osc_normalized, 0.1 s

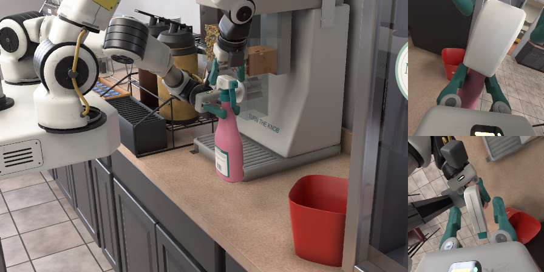R 481 -60 389, 6 36 -93, 98 -18 0, 58. L 482 -63 302, 17 -98 -12, -98 -18 1, 28. Camera -171 -1146 742, 44 82 -37, 87 -48 -3

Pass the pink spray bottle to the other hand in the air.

[0.001, 0.008, -0.031, 0.000, 0.000, 0.000, -0.61, 0.000, 0.000, 0.000, 0.000, 0.000, 0.000, 0.99]
